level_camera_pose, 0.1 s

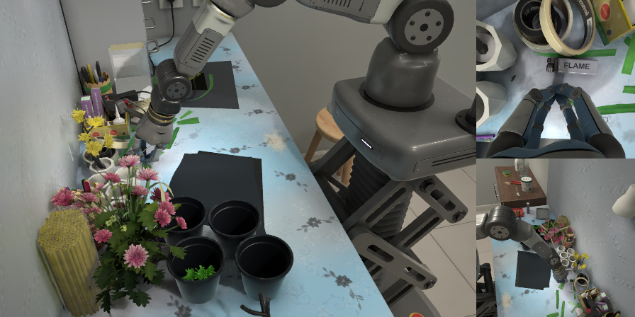R -220 613 805, -39 92 9, 80 28 53, 0, tips 0 -6 125, 9 0 125, 0 8 123, -9 0 123. Camera 628, 0 61 79, 100 0 0
R445653451461592509580528553000t500500500i500500500m500500500r500500500

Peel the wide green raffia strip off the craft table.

R446653451462592509580528553000t500506499i491500501m500501500r499500500
